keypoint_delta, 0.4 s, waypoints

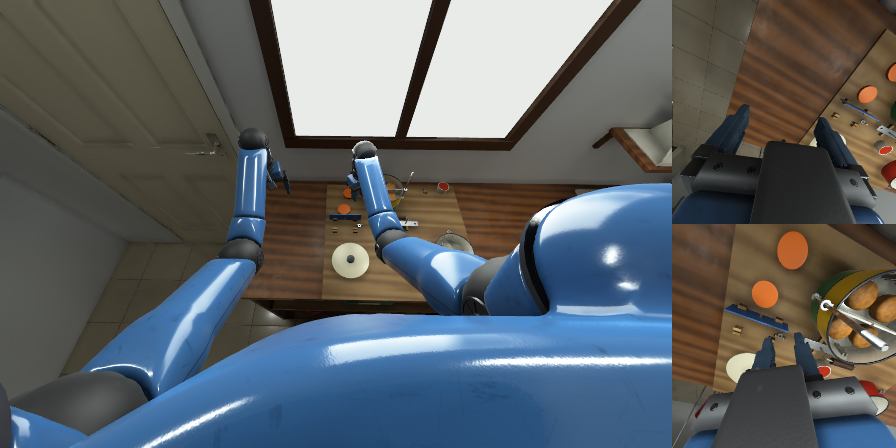R 91 732 548, 0 100 0, 85 0 52, 30. L -225 647 498, 0 100 0, 97 0 26, 94. Base. Camera 893, 0 87 49, 100 0 0

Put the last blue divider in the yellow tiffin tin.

R447529481521500481479500519 L500500500 B500500500
